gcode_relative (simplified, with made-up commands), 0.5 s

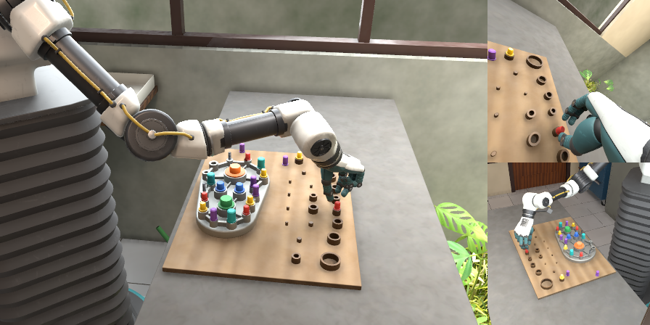R 553 -483 72, 5 1 -100, 99 12 5, 21, tips 16 29 125, 24 65 126, 6 65 125, -10 40 65, -21 39 59. Base. Camera -124 -1140 687, 47 73 -50, 84 -54 0

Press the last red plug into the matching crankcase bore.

G91 G1 X2.7 Y-2.4 Z-2.5 A0.1 B-0.1 C0.2 S21.3
